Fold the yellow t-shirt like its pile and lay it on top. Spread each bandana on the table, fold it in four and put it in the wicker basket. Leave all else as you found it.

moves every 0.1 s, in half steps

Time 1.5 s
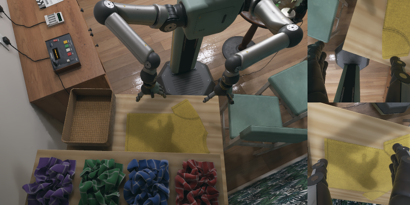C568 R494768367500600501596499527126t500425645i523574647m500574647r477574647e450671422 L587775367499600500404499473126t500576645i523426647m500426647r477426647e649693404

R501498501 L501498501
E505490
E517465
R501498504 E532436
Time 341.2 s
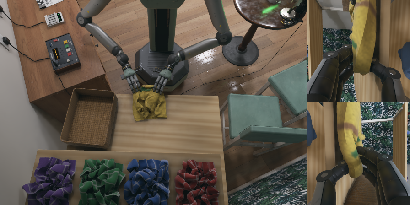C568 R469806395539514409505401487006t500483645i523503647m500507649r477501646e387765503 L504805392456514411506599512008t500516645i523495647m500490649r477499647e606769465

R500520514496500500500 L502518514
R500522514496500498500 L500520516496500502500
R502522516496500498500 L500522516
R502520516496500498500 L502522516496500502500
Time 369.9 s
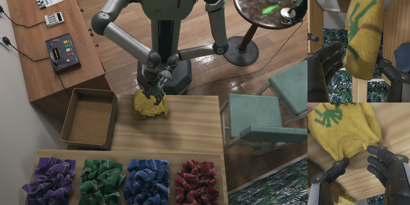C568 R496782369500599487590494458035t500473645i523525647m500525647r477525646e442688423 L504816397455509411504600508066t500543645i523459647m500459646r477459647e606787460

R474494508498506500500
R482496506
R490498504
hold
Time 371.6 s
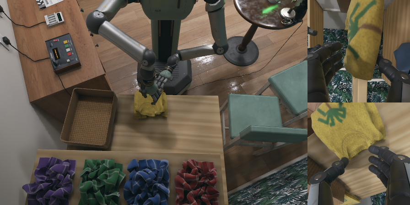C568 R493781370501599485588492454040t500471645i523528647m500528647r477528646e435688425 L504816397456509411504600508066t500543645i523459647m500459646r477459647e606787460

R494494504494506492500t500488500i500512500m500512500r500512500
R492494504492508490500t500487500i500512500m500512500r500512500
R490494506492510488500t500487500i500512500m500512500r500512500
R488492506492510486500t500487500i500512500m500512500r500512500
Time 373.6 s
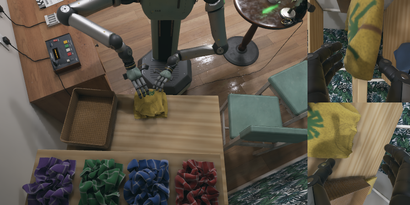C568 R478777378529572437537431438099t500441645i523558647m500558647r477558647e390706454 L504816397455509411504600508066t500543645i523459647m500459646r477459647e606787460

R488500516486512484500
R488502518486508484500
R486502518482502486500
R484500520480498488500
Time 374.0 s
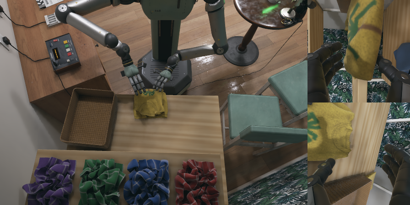C568 R475777381533561427525420445099t500441645i523558647m500558647r477558647e383713465 L504816397455509411504600508066t500543645i523459647m500459646r477459647e606787460

R484502524478496488500
R484504524476496488500
R482504526476496488500
R485504528478496488500
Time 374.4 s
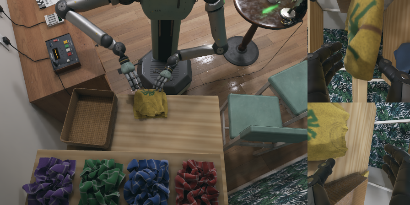C568 R472778386538547420520412457099t500441645i523558647m500558647r477558647e377720480 L504816397455509411504600508066t500543645i523459647m500459646r477459647e606787460

R485506528478496488500
R485508530476496488500
R487510532476496488500
R489510536476496488500
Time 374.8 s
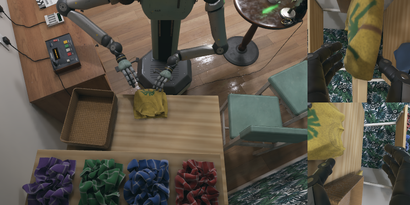C568 R468779392543530415513405473099t500441645i523558647m500558647r477558647e376725487 L504816397455509411504600508066t500543645i523459647m500459646r477459647e606787460

R491512540480498490500
R493516544486500492500
R495524554490500494500
R497534562492502496500
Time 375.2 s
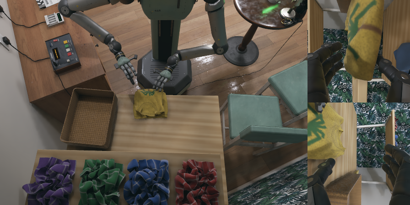C568 R465784403546516413507401486099t500441645i523558647m500558647r477558647e376729490 L504816397456509411504600508066t500543645i523459647m500459646r477459647e606787460

R497540566492502496500e506536504
R497546562494502498500e508540504
R499550550494504498500e512548496
R501554536494504498500e518556490
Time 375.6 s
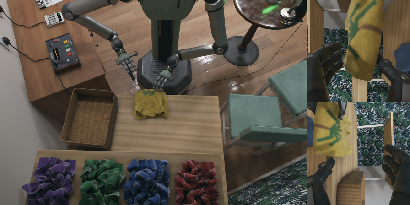C568 R464794416545510411505401491099t500441645i523558647m500558647r477558647e378737490 L504816397456509411504600508066t500543645i523459647m500459646r477459647e606787460

R502556522e520554494
R504554512500504498500e518548494
R504554508
R504552506500504500500
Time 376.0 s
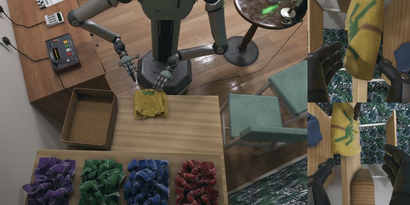C568 R465806420543509410503400492099t500441645i523558647m500558647r477558647e382748488 L504816397456509411504600508066t500543645i523459647m500459646r477459647e606787460

R504548504e520544502
R506546504500504502500e518540506
R506540504e516534508
R504532502500502500500e514528510
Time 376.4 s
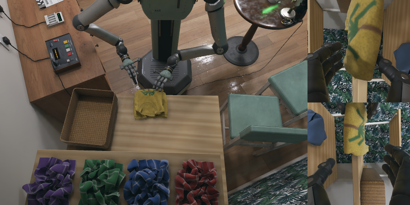C568 R465816421540508409504400492099t500441645i523558647m500558647r477558647e386757489 L504816397456509411504600508066t500543645i523459647m500459646r477459647e606787460

R502526502e512522508
R504518500
R504508500
R502502502
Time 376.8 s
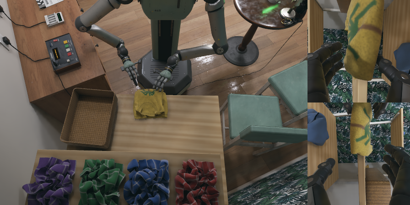C568 R466821420540508409503400492099t500441645i523558647m500558647r477558647e388761490 L504816397456509411504600508066t500543645i523459647m500459646r477459647e606787460

hold
hold
R506500490
R508500476
R511500466 L504500500
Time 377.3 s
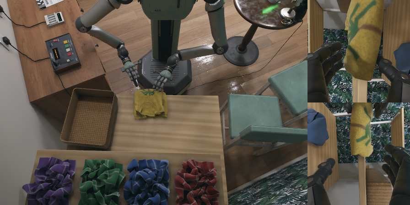C568 R466821419540508409503400492099t500441645i523558647m500558647r477558647e388761489 L504816397456509411504600508066t500543645i523459647m500459646r477459647e606787460

R513502460 L506500500
R513502456
R513500456 L504500502
R511498456 L504500502
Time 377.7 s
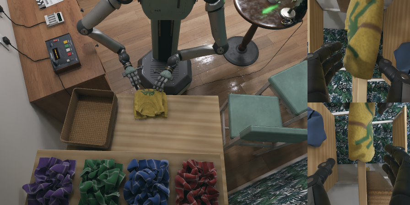C568 R469822408540508409503400492099t500441645i523558647m500558647r477558647e390763485 L505816397456509411504600508066t500543645i523459647m500459646r477459647e606787460

R511498456 L504500502
R511498456e511502472 L504500500
R511498456 L504500500
R507498462
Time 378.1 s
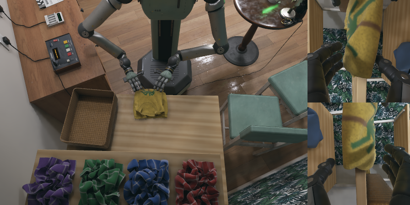C568 R471822398540508409503400492099t500441645i523558647m500558647r477558647e393764480 L506817397456509411504600508066t500543645i523459647m500459646r477459647e607786460

R506498474 L504498502
R504496488
hold
hold
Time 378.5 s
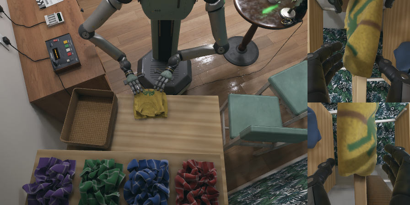C568 R472822394540508409503400492099t500441645i523558647m500558647r477558647e393764478 L506817397456509411504600508066t500543645i523459647m500459646r477459647e607786460

hold
Rt500504500i500498500m500497500r500497500 Lt500497500i500503500m500504500r500503500
R502496502t500506500i500496500m500496500r500495500 L500498502500500502500t500495500i500505500m500505500r500505500
Rt500505500 Lm500505500
R500494500i500496500m500496500r500495500 L502496502t500495500i500505500m500505500r500505500
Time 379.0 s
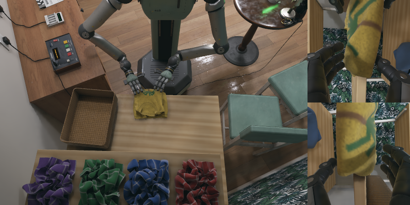C568 R472822394540509409503400492092t500445645i523555647m500555647r477553647e393764478 L506816397455509411504600508058t500539645i523463647m500463646r477463647e607787461

Ri500496500m500496500r500495500 Lt500495500i500505500m500505500r500505500
R502496502i500496500m500496500r500495500 Lt500495500i500505500m500505500r500505500
R502494504t500502500i500496500m500496500r500495500 Lt500495500i500505500m500505500r500505500
R502494506t500503500i500496500m500496500r500495500 L500496502t500495500i500505500m500505500r500505500
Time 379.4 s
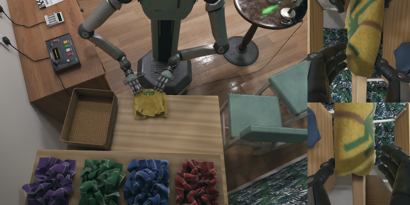C568 R472821394540509409503400492086t500446645i523551647m500550647r477548647e393763478 L506816397455509411504600508048t500534645i523468647m500468647r477468647e607786461

R502496508t500504500i500496500m500496500r500495500 Lt500495500i500505500m500505500r500506500
R502496512i500496500m500496500r500495500 Lt500494500i500506500m500505500r500506500
R502494514t500504500i500495500m500495500r500495500 L502498500t500494500i500506500m500505500r500506500
R502494514t500504500i500495500m500495500r500495500 L502496500t500494500i500506500m500505500r500506500
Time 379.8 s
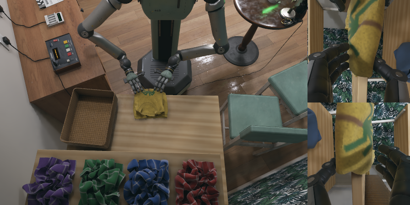C568 R472820396540509409503400492078t500450645i523546647m500546647r477542646e392763479 L506816397455509411504600508037t500529645i523475647m500474647r477475647e607786460

R500496514t500504500i500495500m500495500r500495500 Lt500494500i500506500m500505500r500506500
R500496514t500504500i500495500m500495500r500495500 Lt500494500i500506500m500505500r500506500
R502494512t500504500i500495500m500495500r500495500 Lt500494500i500506500m500505500r500506500
R502494510t500504500i500495500m500495500r500495500 L502496502t500494500i500506500m500505500r500506500
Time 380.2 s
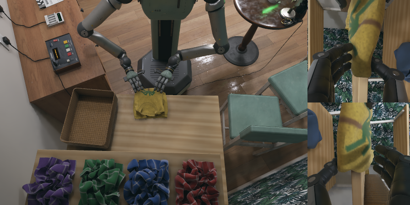C568 R472819399540509409503400492069t500454645i523540647m500540647r477537647e392763480 L506816397455509411504600508025t500522645i523481647m500479647r477480647e607786460

R500496510t500504500i500495500m500495500r500495500 Lt500494500i500506500m500505500r500507500
R500496508t500504500i500495500m500495500r500495500 Lt500494500i500506500m500505500r500507499
R502494504t500505500i500495500m500495500r500495500 L500498502t500494500i500506500m500505500r500507499
Rt500505500i500495500m500495500r500495500 Lt500494500i500506500m500505500r500507499
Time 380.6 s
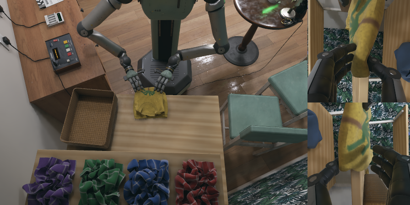C568 R472819400540509409503400492059t500458645i523535647m500535647r477532647e391762481 L506815397455509411504600508015t500517646i523488647m500484647r477486647e607786460

R502496500t500505500i500495500m500495500r500495500 L500496502t500494500i500506500m500505500
R502494500t500505500i500495500m500495500r500495500 Lt500493499i500506499m500506499r500506499
Rt500505500i500495500m500495500r500495500 L502498502t500493499i500507499m500506499r500507499
R502496502t500505500i500494500m500495500r500495500 Lt500497499i500507499m500506499
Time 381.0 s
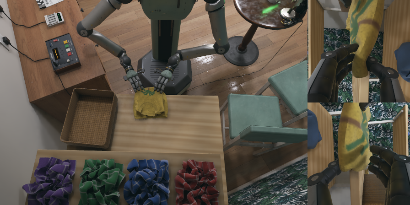C568 R472818400540509409503400492048t500463645i523530647m500529647r477526647e391762481 L506815397455509411504600508010t500514646i523492647m500487647r477489648e607786460

R500494502t500505500i500494500m500494500r500495500 L502498502i500507499m500506499r500507499
R500494502t500505500i500494500m500494500r500495500 Li500507499m500507499r500505499
Rt500505500i500494500m500494500r500495500 Lm500507499r500503498
R502496502t500506500i500494500m500494500r500495500 Lm500507499
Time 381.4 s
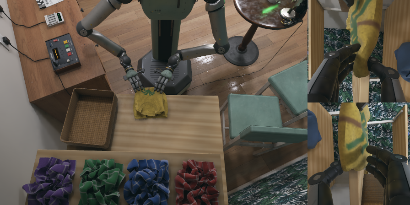C568 R472817400540509409503400492037t500468645i523523647m500523647r477520647e391761481 L506815397455509411504600508009t500517647i523496648m500490648r477490648e607786460

R502494502t500506500i500494500m500494500r500495500 Lm500508498
Rt500506500i500494500m500494500r500495500 Lm500509498r500503499
R502494500t500506500i500494500m500494500r500495500 Lt500491496i500505497m500505497r500505498
Rt500506500i500494500m500494500r500495500 Lt500486494i500508496m500507496r500507497
